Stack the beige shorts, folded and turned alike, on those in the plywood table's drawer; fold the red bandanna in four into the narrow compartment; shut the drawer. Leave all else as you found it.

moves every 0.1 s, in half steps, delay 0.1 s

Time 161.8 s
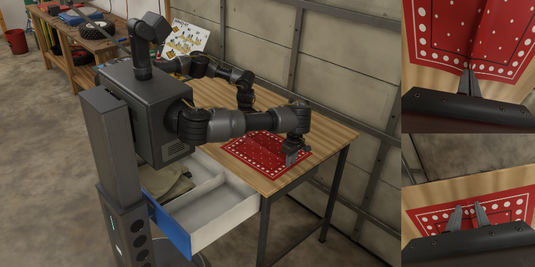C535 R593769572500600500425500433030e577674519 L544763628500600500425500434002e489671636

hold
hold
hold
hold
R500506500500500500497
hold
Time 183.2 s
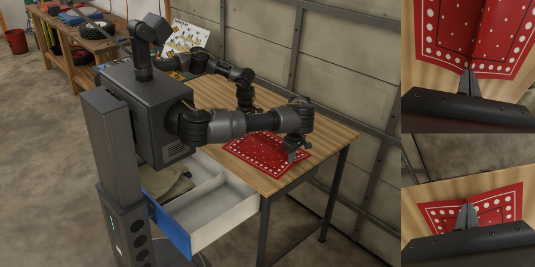C535 R593760572502600502425503434002e579669516 L544756628502600502425503434002e488665639

R499452498503500495500 L500458500505502493500
R500450500505500493500 L500454500505500493500e492456519
R501446502507500492500 L498448501507500492500e491448515
R500446500508500491500 L497446500507500492500
R499446498508500491500e507452474 L498444501507500492500
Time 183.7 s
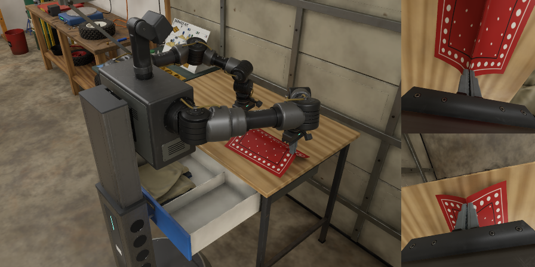C535 R593749572508599507425510434002e581661510 L544745628508600506425510435002e485655643

R499450498507500492500 L498448501508500491500
R500442500508500491500 L500440500508500491500e490440503
R503438500508500491500 L500436500510500490500e490434500
R500440500510500490500 L497438500510500490500e488442501
R499444498511500489500 L499444498510500490500e487458506
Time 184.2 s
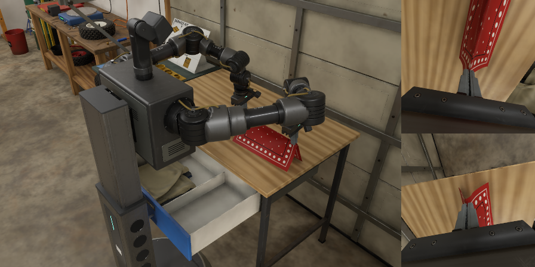C535 R594735572515598514426521436002e582653504 L544732628516598514426521436002e482643645

R499462498509504488500 L501462502509504488500e491472505
R499478498507508489500 L507480502507508489500e492482503
R499492496505514491500e499484496 L515494506505514491500
R498498491505520491500e497476500 L524498511505518493500
R497498490504522492500e497476502 L534496514505522493500e498510507
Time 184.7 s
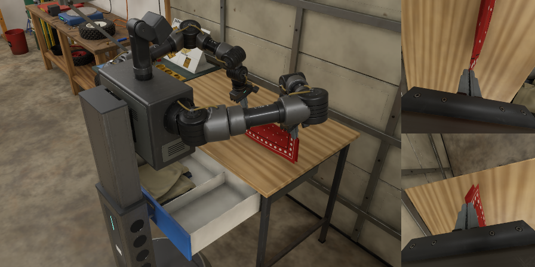C535 R593730570525595518424531443002e582648500 L546726629525595517423530443002e481639646

R494498489505522493500e497480502 L541498516505522491500
R494498487505520493500e495474504 L549498520505522491500
R496498485504522492500e497480505 L553500522504522492500
R496498485504522492500e498490507 L556498522504522492500
R494498487504522492500e497490510 L556498522504522492500
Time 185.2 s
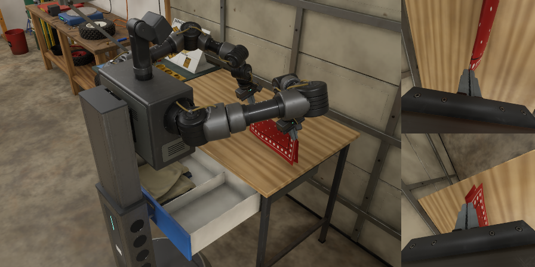C535 R592729567535592516416538461002e581644501 L559726634534593515416537461002e482641645

R493500488504522492500e494478515 L553500519505520491500
R494498489502522493500e491478525 L551498516505522491500
R494498492502522493500e493484523 L550500514504522492500
R495500494501522494500e491484530 L548500513502522493500
R495502497501522494500e487478538 L549502510499522493500
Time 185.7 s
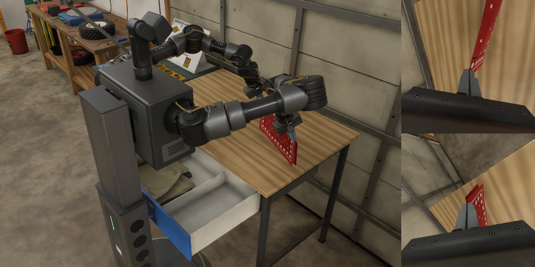C535 R591729565542590512413543476002e579640506 L570726638541590511413543475001e484644642

R495502497501522494500 L547502508501522492500
R490504497501522494500 L547502508501522492500
R489504499499522493500e485486545 L549502507502522493500
R492504499499524493500e480478552 L551504506501522494500
R493504501499524493500 L549506504501522494500
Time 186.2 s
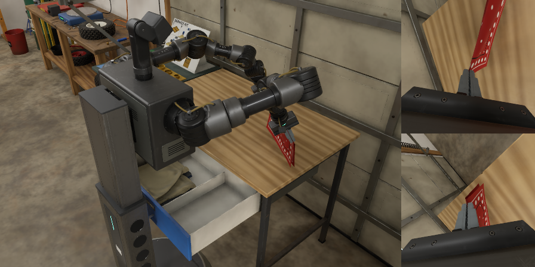C535 R589730564548588504413548492002e576636517 L582727640547588504412547492001e489649637

R491504502501522494500e482488542 L547506504501520494500
R490506500501518494500e483490539 L541506503501518494500
R493504501500512497500e484486531 L532504502501514494500
R496502501500510497500 L523502500501510494500
L513500500
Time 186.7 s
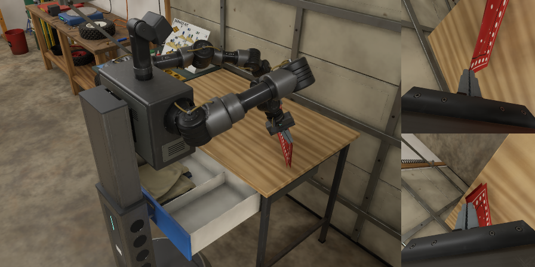C535 R587731565551586498414551504002e572633525 L591728640551586497414551504001e494657628

L506498501502502499500
hold
hold
hold
hold
